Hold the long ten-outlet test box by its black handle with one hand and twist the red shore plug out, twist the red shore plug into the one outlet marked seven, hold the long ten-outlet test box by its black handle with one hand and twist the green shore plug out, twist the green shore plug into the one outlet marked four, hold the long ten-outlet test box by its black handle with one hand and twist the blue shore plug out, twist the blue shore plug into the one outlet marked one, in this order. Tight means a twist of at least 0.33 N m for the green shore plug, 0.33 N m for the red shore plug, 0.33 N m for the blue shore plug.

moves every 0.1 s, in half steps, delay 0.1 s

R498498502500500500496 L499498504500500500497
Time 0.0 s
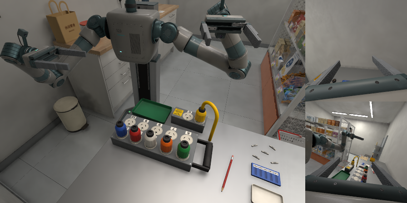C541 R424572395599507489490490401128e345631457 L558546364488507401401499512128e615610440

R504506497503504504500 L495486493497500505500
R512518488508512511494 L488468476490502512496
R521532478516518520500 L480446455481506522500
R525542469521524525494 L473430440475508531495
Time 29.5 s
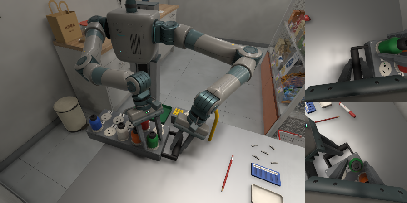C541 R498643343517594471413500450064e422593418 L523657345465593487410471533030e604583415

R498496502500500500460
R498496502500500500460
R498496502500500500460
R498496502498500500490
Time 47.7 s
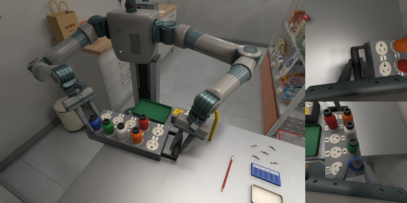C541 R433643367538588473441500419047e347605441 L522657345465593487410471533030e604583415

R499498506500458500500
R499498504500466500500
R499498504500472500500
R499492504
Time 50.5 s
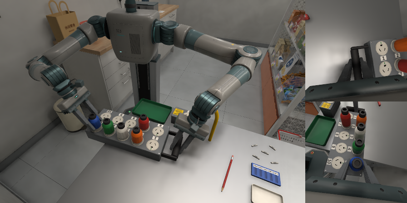C541 R433640368543589483465499406047e348602439 L522657345464593488410470533030e604583416

R499488504496490501500
R497500505498494500500
R496502503504510497500
R496502503502504500500
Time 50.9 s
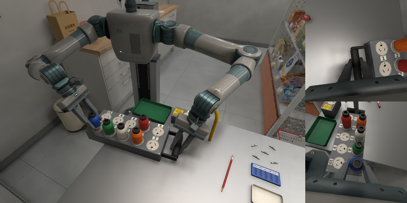C541 R434638368544588483465500406047e348601439 L523657345465593487410471533030e604583415

R499498504494488503500
R499494504494488503500
R499492504500500500500
R496492503502504500500
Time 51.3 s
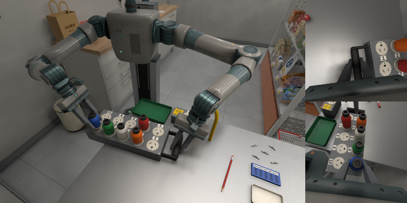C541 R434638368544588483466499406047e348601439 L523657345465593487410471533030e604583415

hold
R498496502502502500500
hold
hold
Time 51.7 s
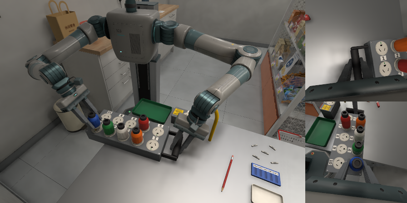C541 R433638368544588483464500407047e348601439 L523657345465593487410471533030e604583415

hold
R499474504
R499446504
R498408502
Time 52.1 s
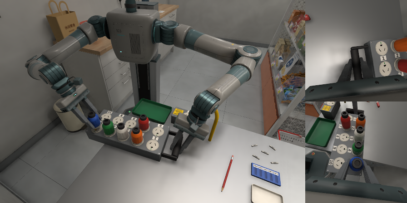C541 R433635368544588484464500407047e348599439 L523657345465593487410471533030e604583415

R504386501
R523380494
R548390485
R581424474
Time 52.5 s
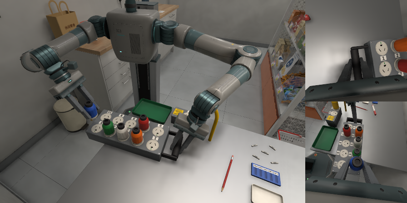C541 R435618367544588484464500407047e349591436 L523657345465593487410471533030e604583415

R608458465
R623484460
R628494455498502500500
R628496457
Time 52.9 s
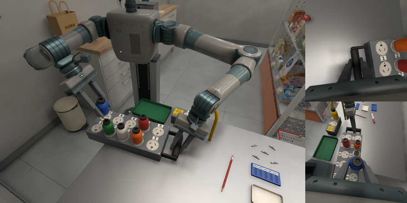C541 R456611360544589484464501407047e368582425 L523657345465593487410471533030e604583415

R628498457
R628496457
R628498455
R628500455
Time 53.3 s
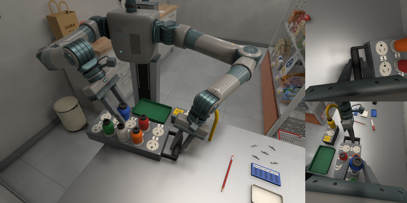C541 R478611352543589485464501407047e390578418 L523657345466593487410471533030e604583415

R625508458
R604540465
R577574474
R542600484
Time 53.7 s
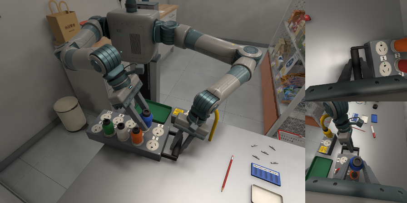C541 R495615346543589484464501407047e407575416 L523657345466593487410471533030e604583415

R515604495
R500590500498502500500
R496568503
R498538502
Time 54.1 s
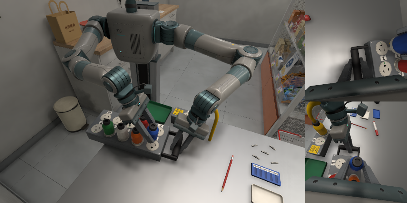C541 R499633344543589483463500407047e412586417 L523657345466593487410471533030e604583415

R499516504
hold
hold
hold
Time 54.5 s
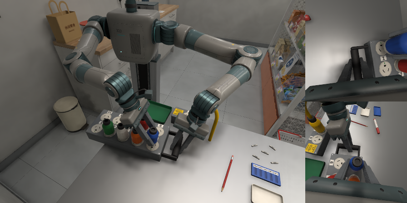C541 R499635344543589483463500407047e412587417 L523657345466593487410471533030e604583415

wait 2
R501496504497498492500e494522503
R500498502493498485500
R500498502493498481500
R498498502493500481500
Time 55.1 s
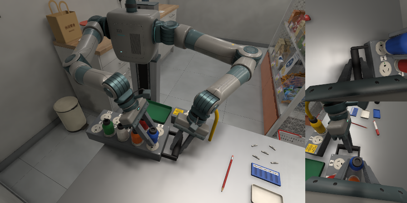C541 R500635344547586482464500407047e410590417 L523657345466593487410471533030e604583415

hold
hold
hold
hold
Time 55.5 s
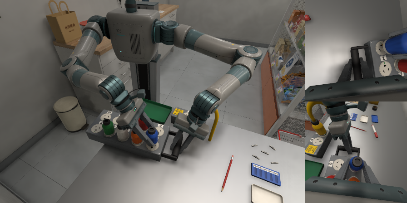C541 R500635344553582479464500407047e405595418 L523657345465593487410471533030e604583415

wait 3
R500500502
R502502502
R503508504
R501510504
R499512504
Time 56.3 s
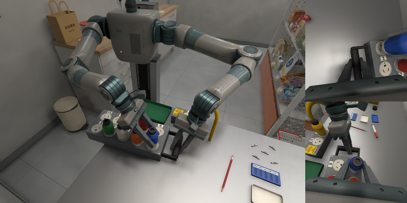C541 R500636344553583479464500407047e406595418 L523657345465593487410471533030e604583415

R498512502
R499514504
R501512504
hold
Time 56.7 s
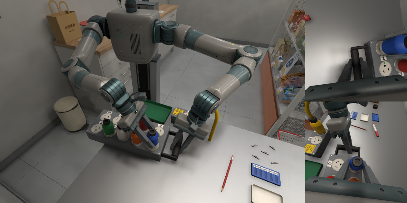C541 R500639344552583479464500407047e405597418 L523657345465593487410471533030e604583415

hold
hold
hold
R501508504498498500500
R501520504496500501500
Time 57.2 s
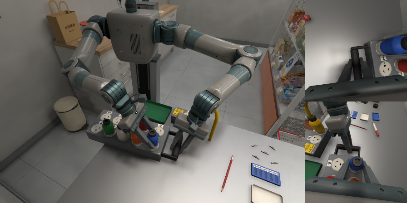C541 R500640344552583479464500407047e406597418 L523657345465593487410471533030e604583415

R501528504500502498500
R498532502506504497500
R500534502504500499500
R501530504498494502500
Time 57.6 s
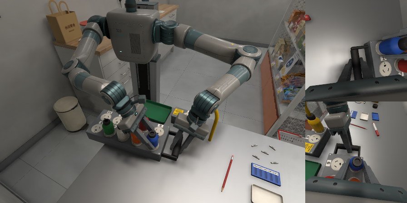C541 R500642344553582479463500407047e405599419 L523657345465593487410471533030e604583415

R501524504500496502500
R500524502504502501500
R500524502502510502500
R500522500502516502500
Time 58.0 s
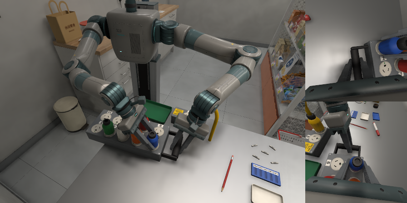C541 R500642344553582479464500407047e405599419 L523657345465593487410471533030e603583415

R500514500500522502500
R500508500500526502500
R500504500500530502500
R500504500500530502500
